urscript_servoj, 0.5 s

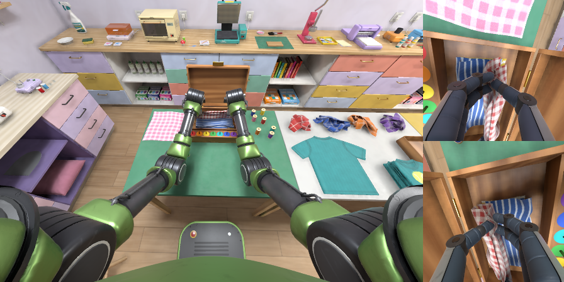R joints -11 37 76 -13 -63 -163, 770 -116 886, 19 0 -98, -98 8 -19, 0, tips 0 -7 144, 12 7 146, -12 8 146. L joints -14 38 73 -13 -61 -163, 772 75 886, 19 -1 -98, 98 2 19, 0, tips 0 3 145, 12 -8 146, -12 -7 147. Torso joints 538. Base. Head 0 55. Camera 108 0 1532, 57 0 -82, 0 -100 0
servoj([-0.1912, 0.6376, 1.3183, -0.2270, -1.0912, -2.8497]) # right
rq_move(255) # right
set_thumb([0.000, -0.007, 0.144]) # right
set_index([0.012, 0.007, 0.146]) # right
set_middle([-0.012, 0.008, 0.146]) # right
servoj([-0.2489, 0.6633, 1.2706, -0.2322, -1.0671, -2.8501]) # left
rq_move(255) # left
set_thumb([0.000, 0.003, 0.145]) # left
set_index([0.012, -0.008, 0.146]) # left
set_middle([-0.012, -0.007, 0.147]) # left
set_torso([0.538])
set_base([0.000, 0.000, 0.0000])
set_head([-0.0016, 0.9615])

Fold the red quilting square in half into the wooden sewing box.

servoj([-0.1973, 0.5744, 1.3745, -0.2287, -1.1004, -2.8442]) # right
set_thumb([0.000, 0.024, 0.123]) # right
set_index([0.012, -0.018, 0.131]) # right
set_middle([-0.012, -0.019, 0.131]) # right
servoj([-0.2566, 0.6041, 1.3219, -0.2384, -1.0786, -2.8452]) # left
set_thumb([0.000, -0.028, 0.122]) # left
set_index([0.012, 0.018, 0.131]) # left
set_middle([-0.012, 0.020, 0.132]) # left
set_base([0.000, 0.000, -0.0002])
set_head([-0.0025, 0.9602])
